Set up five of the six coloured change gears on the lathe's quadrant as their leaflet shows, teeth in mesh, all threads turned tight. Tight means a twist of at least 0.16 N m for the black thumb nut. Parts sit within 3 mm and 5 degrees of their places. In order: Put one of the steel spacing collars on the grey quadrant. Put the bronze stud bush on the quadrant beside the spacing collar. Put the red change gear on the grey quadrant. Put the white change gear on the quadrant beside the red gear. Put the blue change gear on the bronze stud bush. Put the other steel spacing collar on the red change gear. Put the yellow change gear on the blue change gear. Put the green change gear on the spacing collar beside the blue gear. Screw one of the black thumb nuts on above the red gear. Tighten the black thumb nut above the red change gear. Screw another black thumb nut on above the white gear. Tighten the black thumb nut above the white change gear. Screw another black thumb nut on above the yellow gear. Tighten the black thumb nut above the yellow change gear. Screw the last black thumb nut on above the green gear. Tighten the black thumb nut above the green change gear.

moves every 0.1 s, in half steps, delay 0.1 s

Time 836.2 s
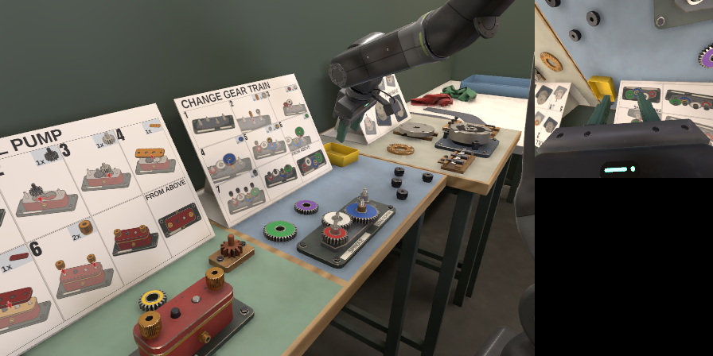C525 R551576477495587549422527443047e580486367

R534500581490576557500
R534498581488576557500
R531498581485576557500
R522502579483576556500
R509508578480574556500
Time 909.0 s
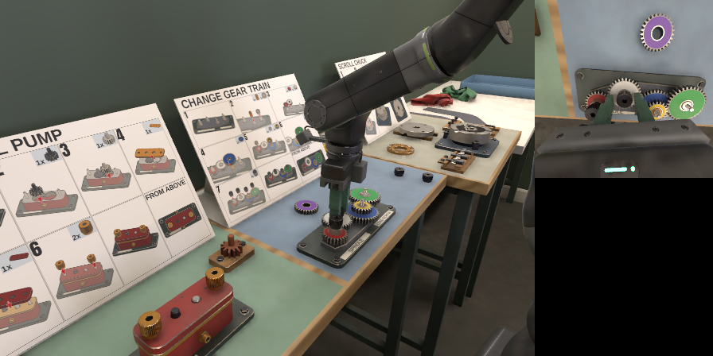C525 R536600416500600500550500586036e576484356

R501498499500406500500
R501500499500386500500
R501500499500382500500
R500500500500382500500
R500498500500382500500
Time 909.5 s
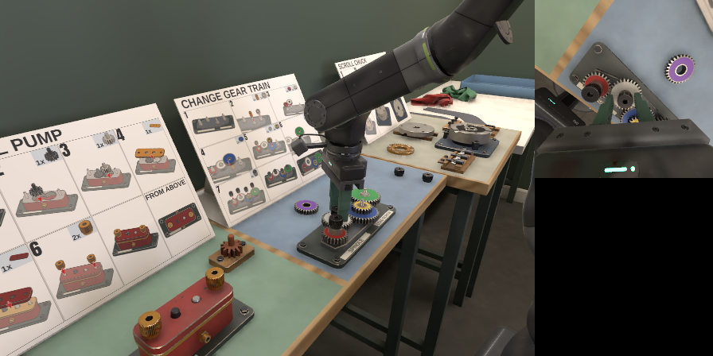C525 R536600416500600500472500596036e576484356

R501498499500382500500
R501498499500382500500
R501500499500382500500
R500500500500380500500
R500500500500380500500
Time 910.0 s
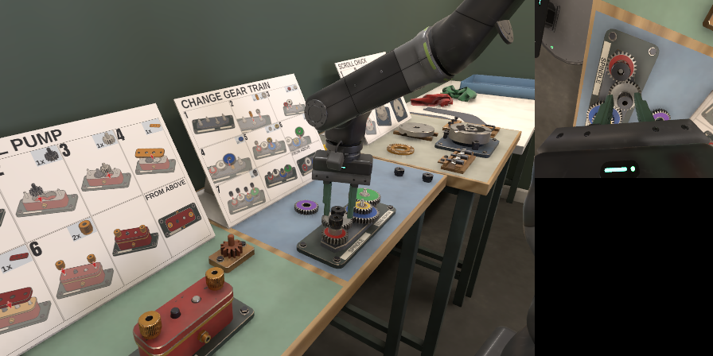C525 R536600416500600500401500516036e576484356

R500498500500382500500
R501498499500382500500
R501498499500382500500
R501500499501382499500
R500500500501382499500
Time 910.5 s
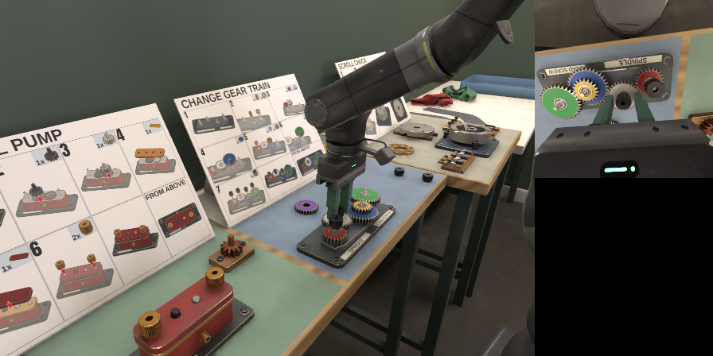C525 R536600416500600500443500418036e576484356

R500500500500382500500
R501498499500382500500
R501498499500382500500
R501500499500382500500
R500500500500382500500
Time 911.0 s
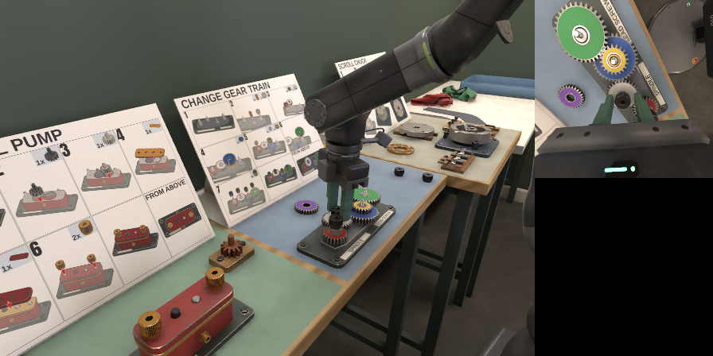C525 R535600416500600500549500413036e576484356

R501498499500382500500
R501498499500382500500
R501500499500380500500
R500500500501380501500
R500498500501390501464
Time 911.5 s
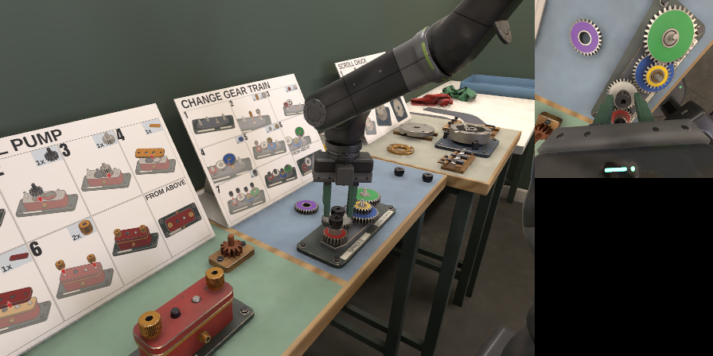C525 R535600417500600500600500506036e576484356

R501498499500432500500
R501500499500476500500
hold
hold
hold
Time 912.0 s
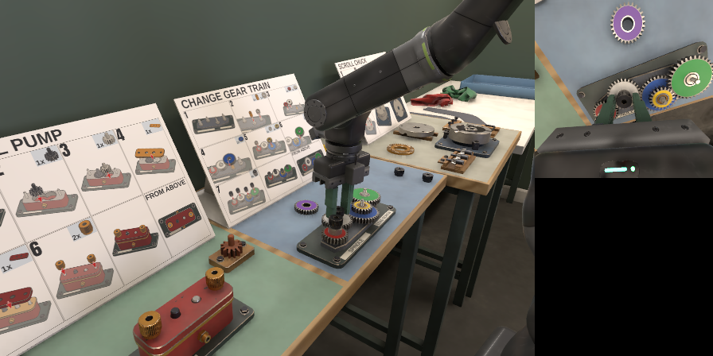C525 R535600417500600500583500556026e576484356

R500498500500508500500
R500498500500550500500
R500498500500596500500
R500498500500616500500
R501498499500618500500
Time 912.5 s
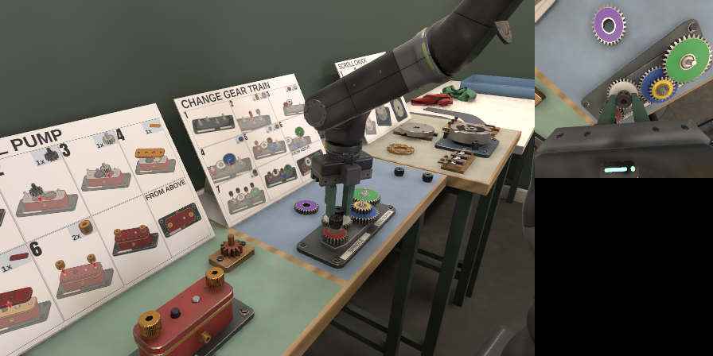C525 R535600417500600500598500522026e576484356

R501498499500618500500
R503498500500618500500
R503498500500618500500
R504498498500620500500
R504498498500620500500
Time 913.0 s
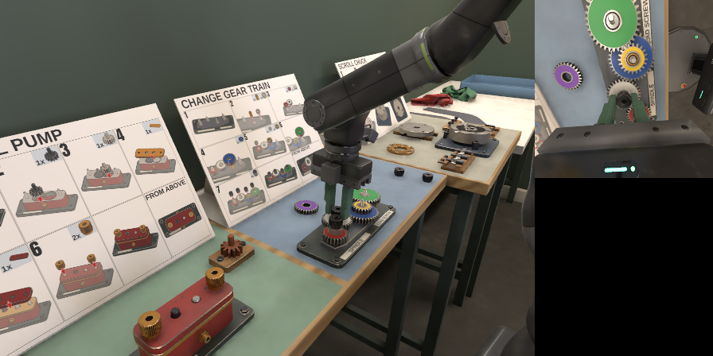C525 R535600417500600500563500422026e576484356

R504498498500618500500
R506498497500618500500
R504498496500620500500
R504498496500620500500
R504498496500618500500
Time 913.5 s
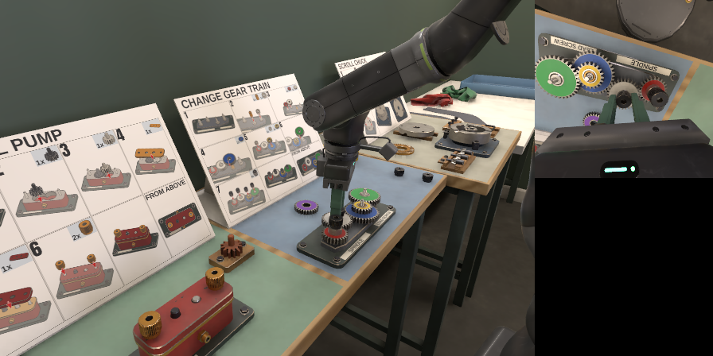C525 R535601417500600500456500410026e575484356

R504498496500618500500
R504498496500620500500
R503498494499620501500
R503498494499618501500
R503498494500618500500
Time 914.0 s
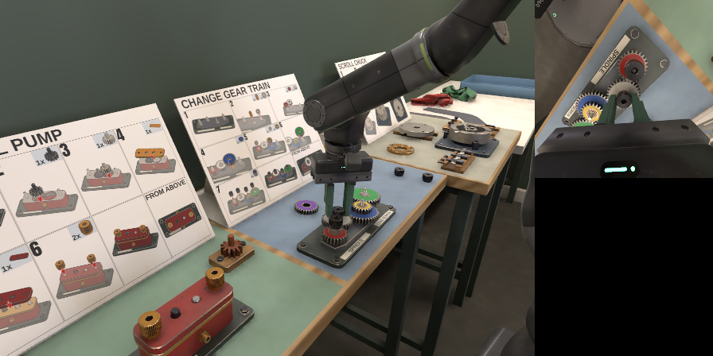C525 R535601417500600500400500501026e575484356

R501498493500620500500
R500498494499620501500
R500498494499618501500
R500498494500618500500
R498498496501620501500
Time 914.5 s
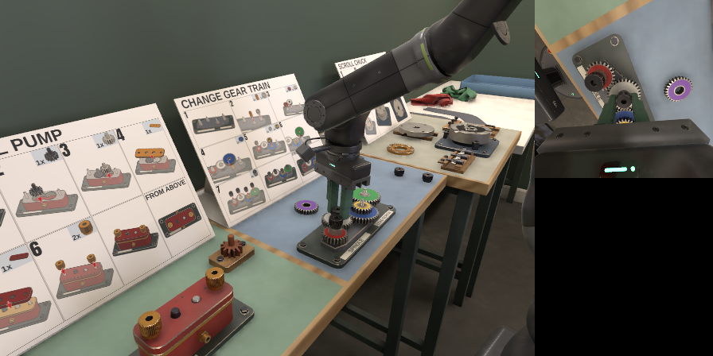C525 R536601417500600500457500590026e575484357

R498498496501620501500
R498498496501610501500
R500498497501568501500
R500498497500524500500
hold
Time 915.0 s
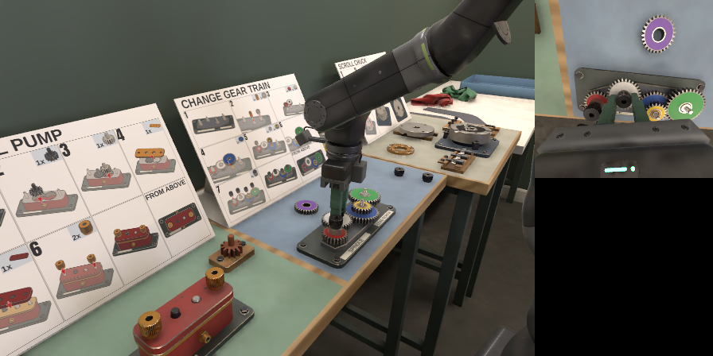C525 R536601417500600500550500587026e576484356

hold
R499498499500500500510
hold
hold
hold
hold
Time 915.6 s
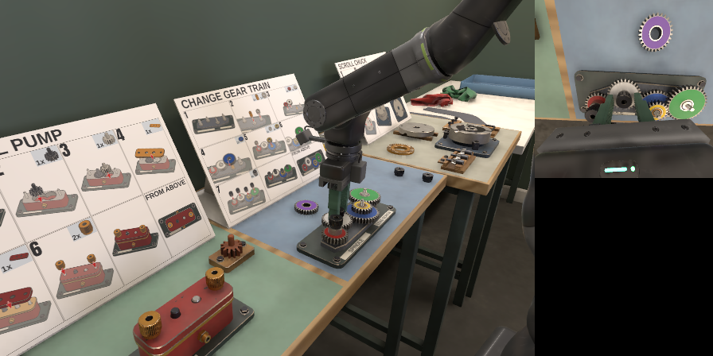C525 R535601417500600500552500585036e575484356

hold
R501500499500490500500
R501500499500450500500
R501500499500406500500
R501498499500386500500
R501498499500382500500
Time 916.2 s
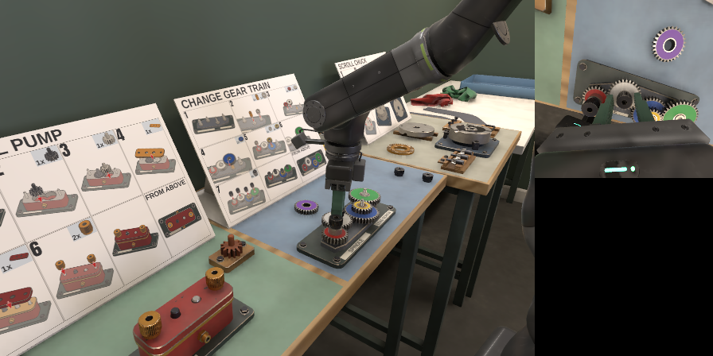C525 R535601417500600500518500598036e575484356

R501500499500380500500
R501500499500380500500
R500498500500382500500
R500498500500382500500
R501500499500382500500
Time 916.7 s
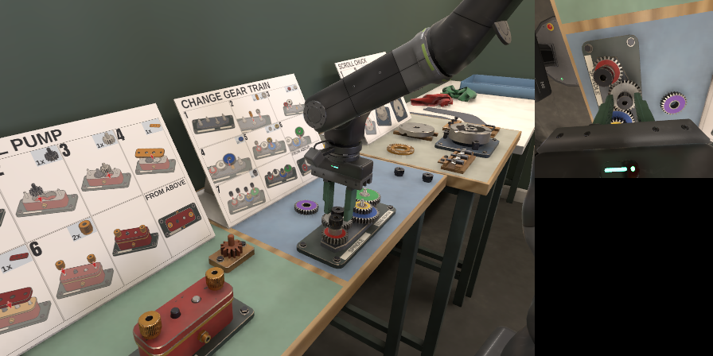C525 R535601417500600500419500558036e576484356

R501500499500382500500
R501498499500380500500
R500498500500380500500
R500498500500382500500
R501500499500382500500
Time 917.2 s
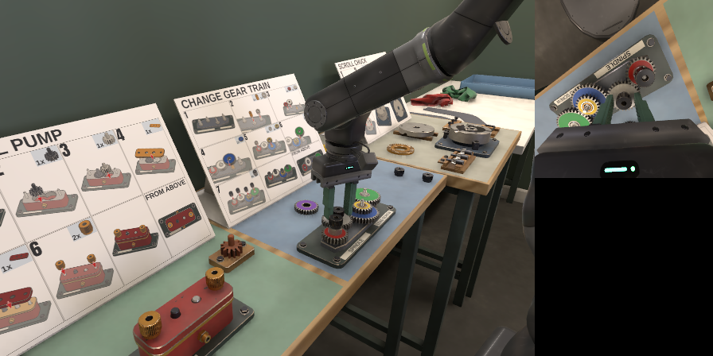C525 R535601417500600500412500452036e576484356

R501500499500382500500
R501498499500382500500
R501498499501380499500
R501500499501380499500
R500500500500382500500
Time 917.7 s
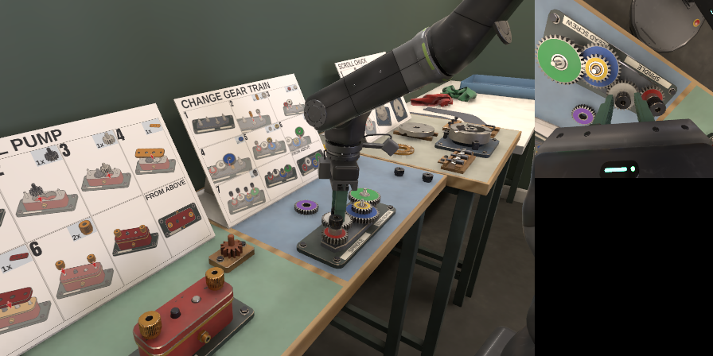C525 R535601417500600500506500400036e576484356

R500498500500382500500
R501498499500382500500
R501500499500382500500
R501500499500380500500
R501498499500380500500
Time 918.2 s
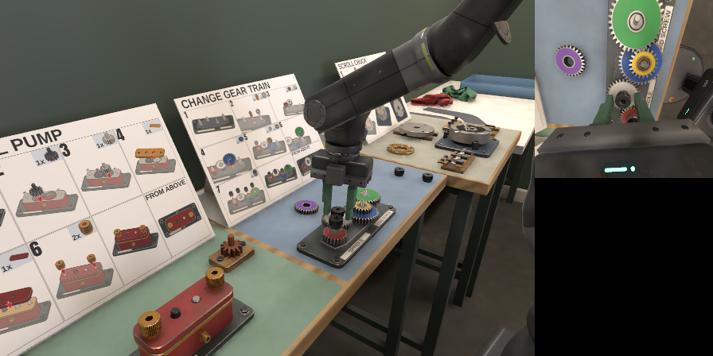C525 R535601417500600500592500462036e576484356

R501498499500382500500
R500500500500390500464
R500500500500432500500
R501498499500476500500
hold
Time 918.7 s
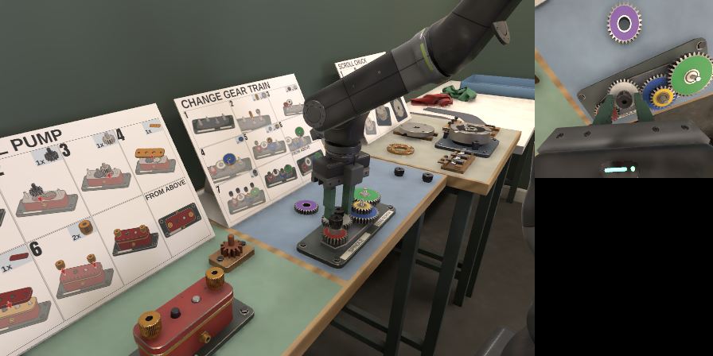C525 R535601417500600500584500554036e575484356

hold
hold
R500500500501508501500
R500500500501550501500
R500500500500594500500
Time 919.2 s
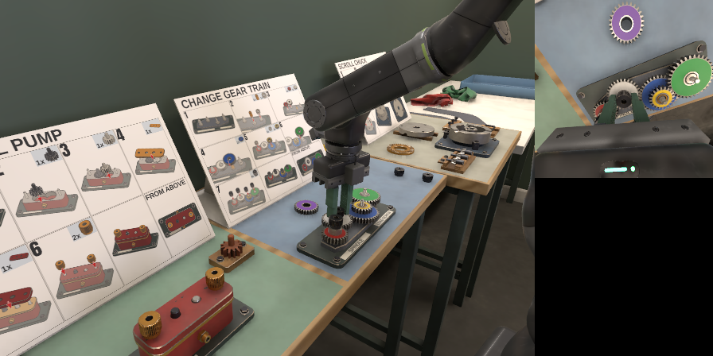C525 R535601417500600500584500554025e576484356

R500500500500614500500
R501500499501618501500
R501500499500620500500
R503500500500620500500
R503500500500618500500
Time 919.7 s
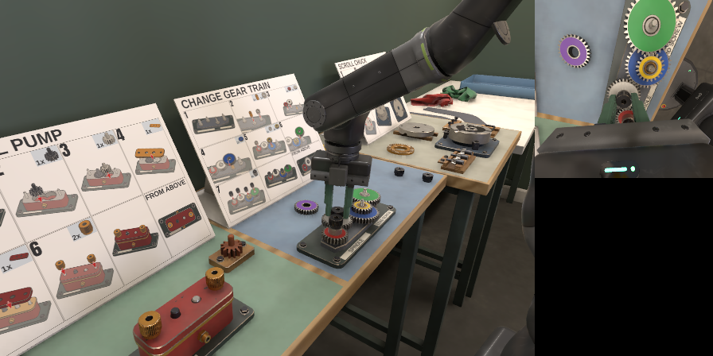C525 R535601417500600500590500457025e575484356

R504500498500618500500
R504500498500620500500
R504500498500620500500
R506500497500618500500
R504500496500618500500
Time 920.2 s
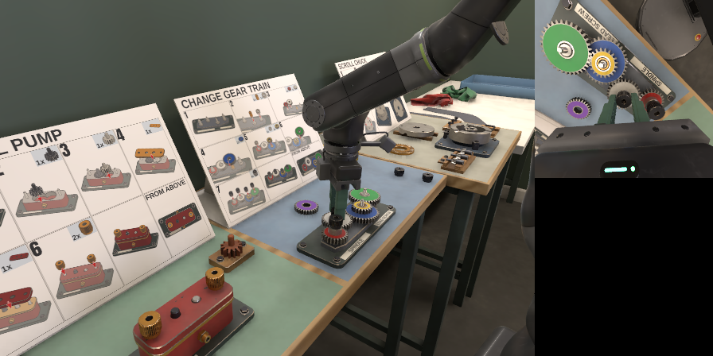C525 R535601417500600500500500400025e575484357

R504500496500620500500
R504500496500620500500
R504500496500618500500
R504500496500618500500
R503500494500620500500
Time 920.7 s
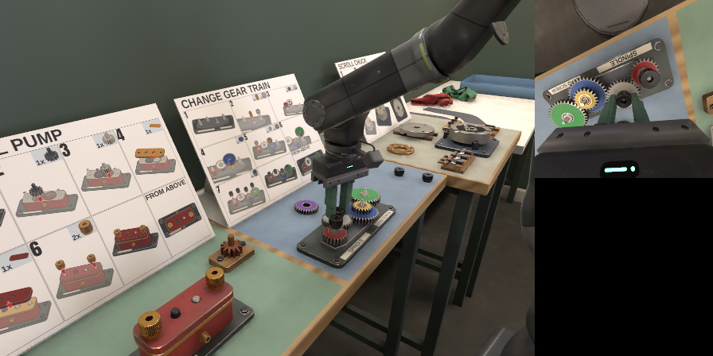C525 R535601417500600500410500457025e575484357

R503500494500620500500
R503500494500618500500
R501500493500618500500
R500500494500620500500
R500500494500620500500
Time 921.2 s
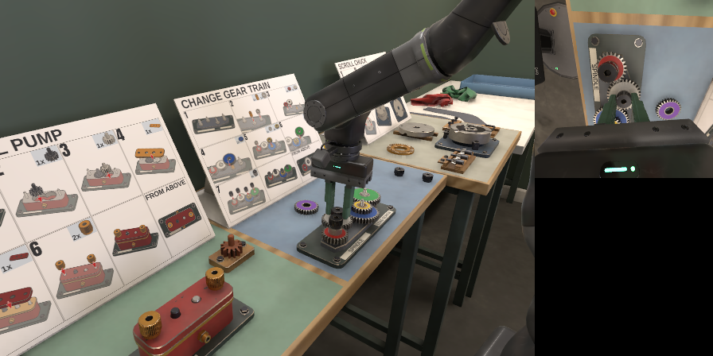C525 R536601417500600500422500563025e575484357

R500500494500618500500
R500500494500618500500
R498500496500618500500
R498500496500610500511
R500500497500570500500
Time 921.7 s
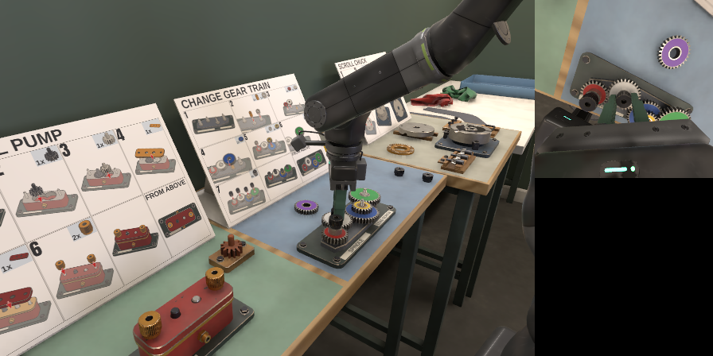C525 R536601417500600500523500597025e575484356

hold
R500500497500504500500
hold
hold
R500498500500492500500
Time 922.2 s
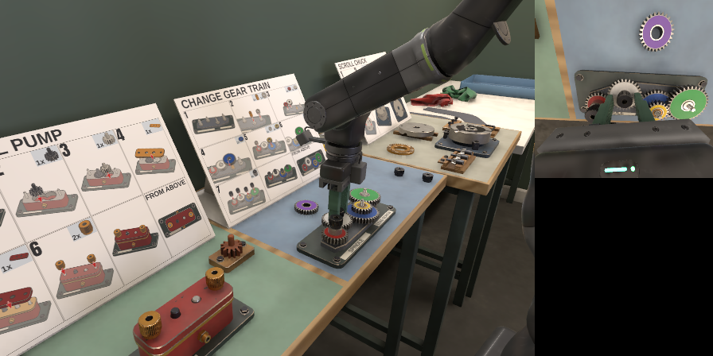C525 R535601416500600500552500585036e575484356

R500498500500452500500
R501500499500410500500
R501500499500390500500
R501500499500388500500
R500498500500388500500
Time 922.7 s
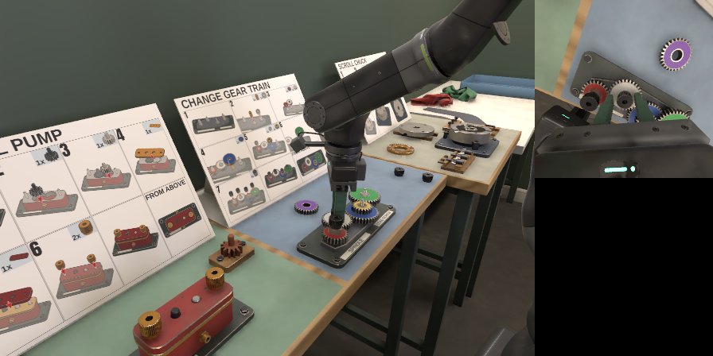C525 R535601417500600500498500600036e575484356

R500498500500388500500
R501500499500388500500
R501500499500388500500
R501498499500386500500
R500498500500394500464
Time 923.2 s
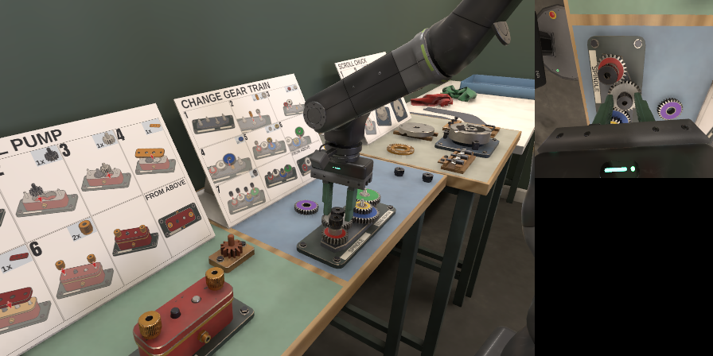C525 R535601417500600500412500547036e575484356

R501500499500436500500
R501500499500478500500
hold
hold
hold
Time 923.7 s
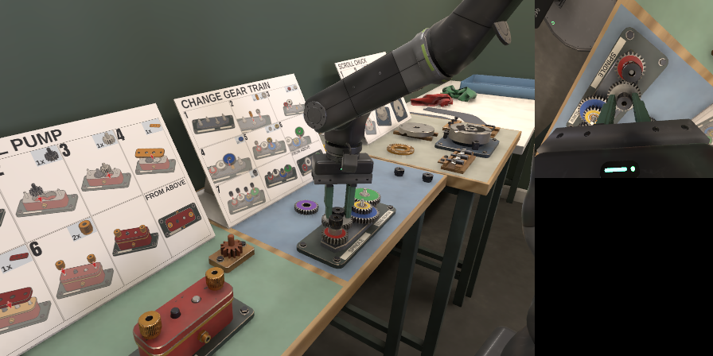C525 R535601417500600500400500498025e575484356

hold
hold
R503498500500544500500
R503498500500588500500
R503498500500604500500
R503498500500606500500
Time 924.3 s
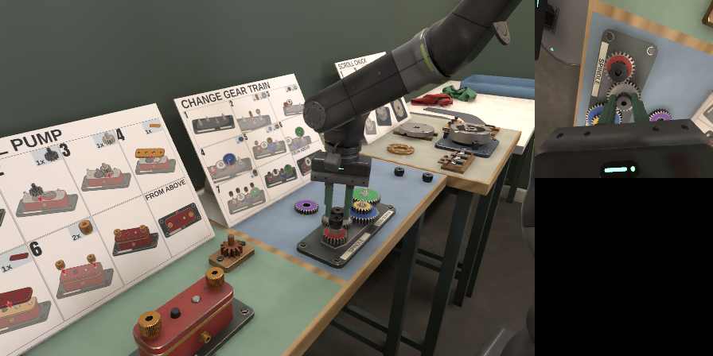C525 R535601417500600500408500539025e575484356

R503498500500606500500
R504498498500602500500
R504498498500584500500
R504498498500564500500
R504498498500556500500
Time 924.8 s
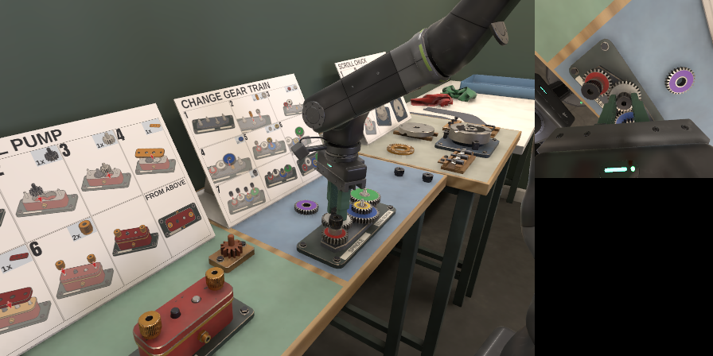C525 R535601417500600500470500595025e575484357

R503498497500556500500
R503498497500558500500
R503498497500552500500
R503500497500532500500
R501500496500512500500
